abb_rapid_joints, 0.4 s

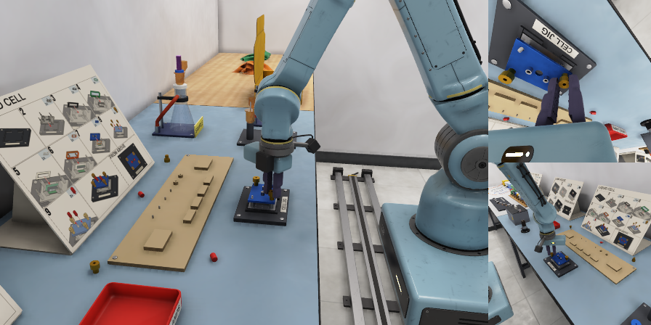R joints 5 23 5 132 -12 29 -53, 424 -3 60, -1 0 -100, -77 63 0, 15. Torso joints 461. Base. Camera 382 765 459, 13 -91 -40, -99 -14 1
MoveAbsJ [4.9,23.3,5.3,132.1,-12.4,29.1,-53.5], vmax, fine, tool0;
g_MoveTo 14.5;
Set_torso [461.3];
Set_base [0.0,0.0,0.0];

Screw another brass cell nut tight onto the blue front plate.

MoveAbsJ [-6.9,24.0,-8.6,131.1,1.3,29.6,-13.9], vmax, fine, tool0;
g_MoveTo 5.0;
Set_base [0.0,-0.2,0.0];
